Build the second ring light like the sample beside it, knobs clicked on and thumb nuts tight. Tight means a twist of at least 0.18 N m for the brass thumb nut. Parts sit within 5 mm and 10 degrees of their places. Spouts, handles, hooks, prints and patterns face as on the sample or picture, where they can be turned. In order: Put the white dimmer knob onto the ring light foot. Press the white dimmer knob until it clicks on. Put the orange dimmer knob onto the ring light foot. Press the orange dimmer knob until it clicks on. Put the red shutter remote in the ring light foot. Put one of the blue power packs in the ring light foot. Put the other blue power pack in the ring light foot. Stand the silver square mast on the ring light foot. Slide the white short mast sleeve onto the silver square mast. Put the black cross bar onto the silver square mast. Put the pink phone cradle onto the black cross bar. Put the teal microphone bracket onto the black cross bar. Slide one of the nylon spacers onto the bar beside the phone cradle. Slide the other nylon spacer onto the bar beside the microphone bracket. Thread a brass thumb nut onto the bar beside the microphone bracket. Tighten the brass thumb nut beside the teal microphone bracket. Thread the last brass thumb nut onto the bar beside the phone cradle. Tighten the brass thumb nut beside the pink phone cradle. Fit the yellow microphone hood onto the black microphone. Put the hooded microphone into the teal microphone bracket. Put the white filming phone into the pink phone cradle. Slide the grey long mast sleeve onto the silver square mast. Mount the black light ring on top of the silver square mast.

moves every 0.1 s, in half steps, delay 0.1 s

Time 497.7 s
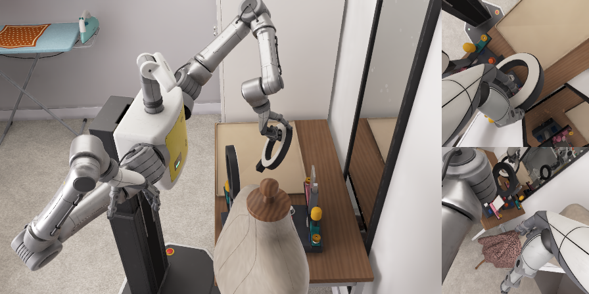C541 R429737460492597479588517545104t509490633i525612635m507613635r489613631e365749440 L553774583590543496544410500025t515469634i525428635m507428635r489454560e524688654

L539458414497502465500t503458480e508466393
L540454417499502468500t503458480e502472403
L544448422498502470500t503458480e498480415
L550442431498502470500t503458480e495482430
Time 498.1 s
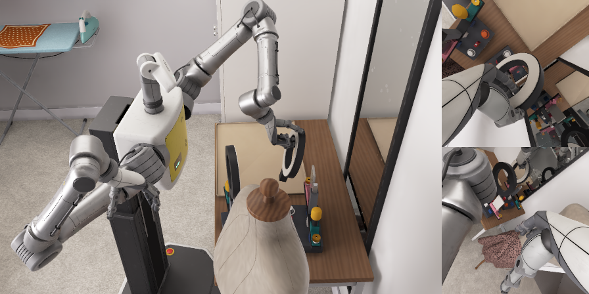C541 R429737460492597479588517545104t509490633i525612635m507613635r489613631e365749440 L562763564598521495521402501025t515469634i525428635m507428635r489454560e525681633

L553438440499502472500t502458480e493486442
L552444450500502477500t502458480e494492456
L546456461498500480500t502458480e498498463
L532482475498500487500t502458480e504504472
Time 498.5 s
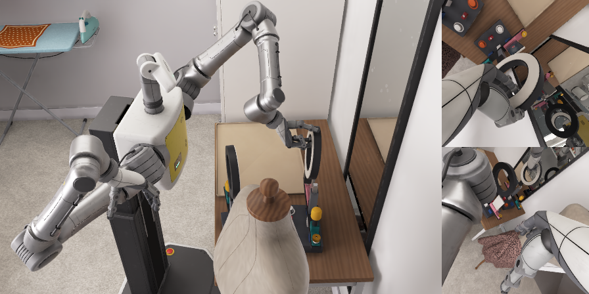C541 R429737460492597479588517545104t509490633i525612635m507613635r489613631e365749440 L573751552600504494504400502025t515469634i525428635m507428635r489454560e524679623

L519504490501502492500t502458480e508508477
L506510500t502458480e507506487
L501504504t502458480
Lt502458480
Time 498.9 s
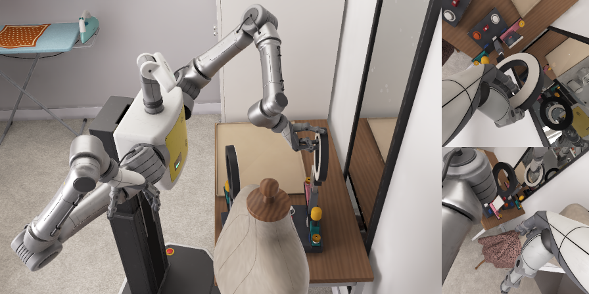C541 R429737460492597479588517545104t509490633i525612635m507613635r489613631e365749440 L575752550600500493500400501025t515469634i525428635m507428635r489454560e525680620

Lt502458480
Lt502458480
Lt501458480
L499498504t501458480
L498498506t501458480
Lt501458480
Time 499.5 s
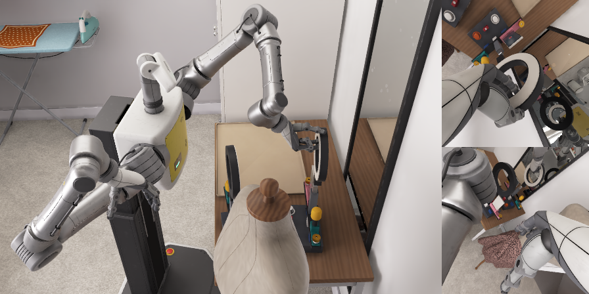C541 R429737460492597479588517545104t509490633i525612635m507613635r489613631e365749440 L575752550600500493500400501025t515469634i525428635m507428635r489454560e525680621

Lt501458480
Lt501458480
Lt501458480
Lt501458480
L499502504500498500500t501458480
L497504503t501458481
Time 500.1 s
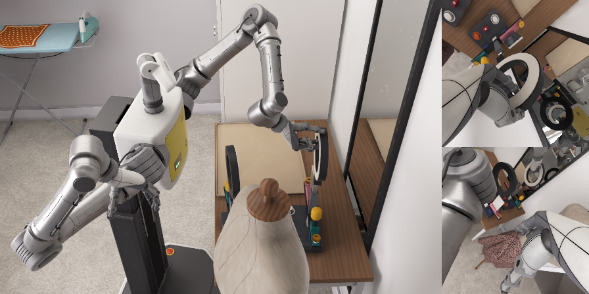C541 R429737460492597479588517545104t509490633i525612635m507613635r489613631e365749440 L575752550600500493500400501025t515469634i525428635m507428635r489454560e525680620

L496506505t501458481
L494508504502498501500t500458480
L496508505t500458480
L497508503t500458480
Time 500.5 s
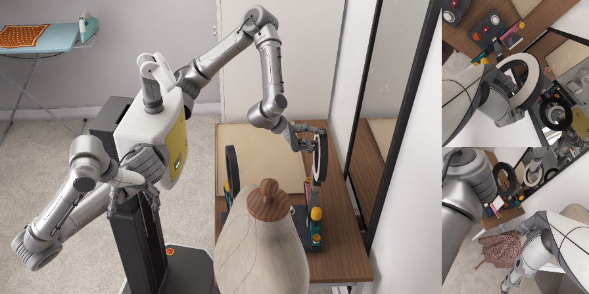C541 R429737460492597479588517545104t509490633i525612635m507613635r489613631e365749440 L575754551600501495501400500025t515469634i525428635m507428635r489454560e525681619

L497510501t500458481
L497512503t500458481
L497510503t500458481
L497510503t500458481
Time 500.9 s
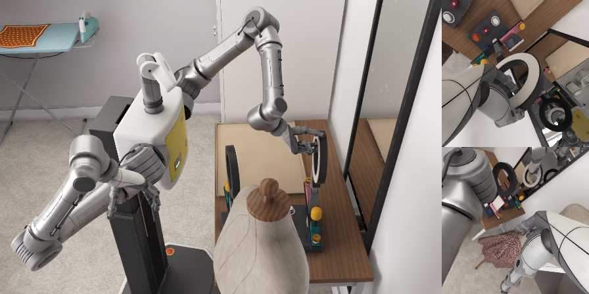C541 R429737460492597479588517545104t509490633i525612635m507613635r489613631e365749440 L575757551600501495501400500025t515470634i525428635m507428635r489454560e526682618

L499514504t500457480
L499516504t500456479i498521492
L499498504t500455479i498519493m499518491
L499494504t501453479i498517493m499516492
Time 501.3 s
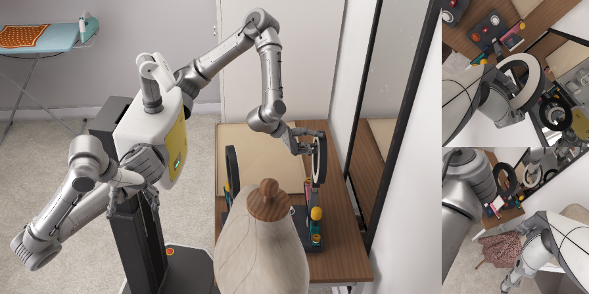C541 R428737460492597479588517545104t509490633i525612635m507613635r489613631e365749440 L575758550600500495500400500025t515474634i526432635m506432634r489454560e527682618

Lt501453478
L499498504500500500500t500455480i497520493m500519491
L497496503t500456480m500520490
Lt500456480i497521492
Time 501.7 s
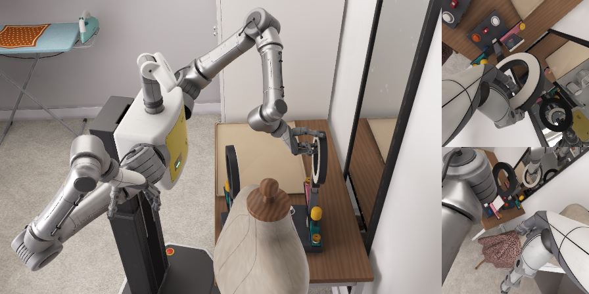C541 R429737460492597479588517545104t509490633i525612635m507613635r489613631e365749440 L575757551600501495501400500025t515471634i526429635m508429635r489454560e527682618

Lt500457480
Lt500457480
Lt500456480
L499496504502500501500t500456480
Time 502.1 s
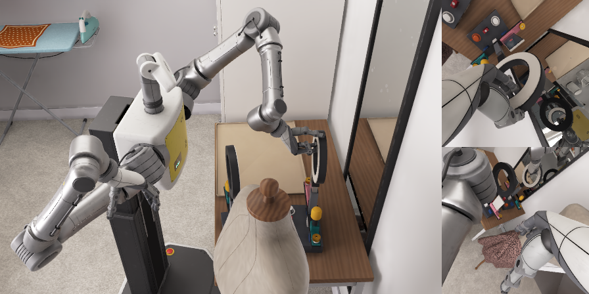C541 R429737460492597479588517545104t509490633i525612635m507613635r489613631e365749440 L575757551600501495501400500025t515471634i526429635m509429635r489454560e527682618

L497494503t500456480
L497492503t500456480
L497490503t500456480
L499492504498500499500t500457480
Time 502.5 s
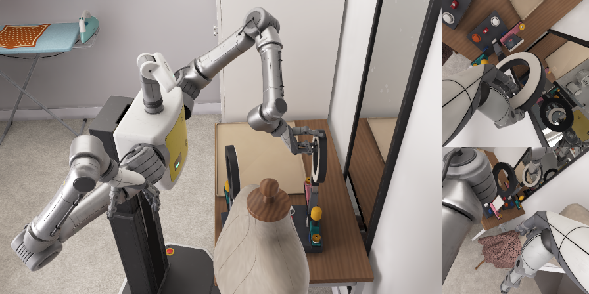C541 R429737460492597479588517545104t509490633i525612635m507613635r489613631e365749440 L575756551600501495501400499025t515471634i527429635m509429635r489454560e526681618

L498498506496500501500t500457480
L498506506t500457480
L499508504498500499500t500457480
L499510502t500457480
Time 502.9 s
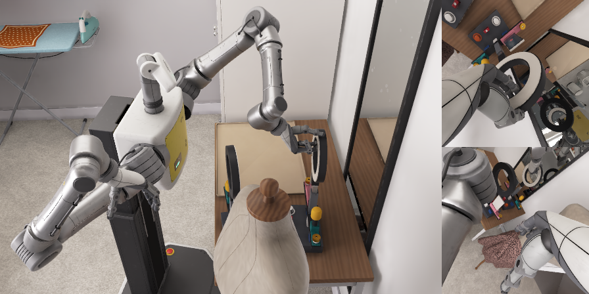C541 R429737460492597479588517545104t509490633i525612635m507613635r489613631e365749440 L575757551600501495501400501025t515471634i527429635m509429635r489454560e527682619

L497510503t501456480
L497512503t501456480i497519493m497520491
L499498504t501455480
L501496503t501455480m498518492
